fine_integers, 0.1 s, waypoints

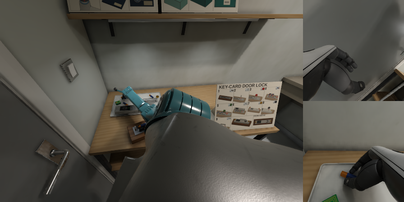R 494 -704 838, 57 -4 -82, -6 -100 0, 6, tips 16 32 125, 16 61 125, 6 43 74. L 117 267 790, 34 -92 -18, -94 -35 -1, 38, tips 15 -20 124, 21 -74 125, 4 -74 125. Base. Head -76 40. Camera 81 -82 1396, 19 -74 -65, -97 -25 0
49403,-70434,83833,29774,-957,9409,556,1615,3171,12463,1555,6140,12532,625,4315,7384,11689,26693,78998,16150,-11319,13572,3836,1545,-2016,12402,2069,-7350,12525,399,-7354,12516,0,0,0,-13209,7066

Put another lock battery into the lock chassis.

49409,-70468,83786,29766,-956,9400,5,1515,3678,12464,1575,5645,12565,621,4316,7340,11708,26673,78959,16183,-11319,13533,3864,1549,-1948,12422,2066,-7368,12528,394,-7384,12524,-14,31,0,-13116,7071
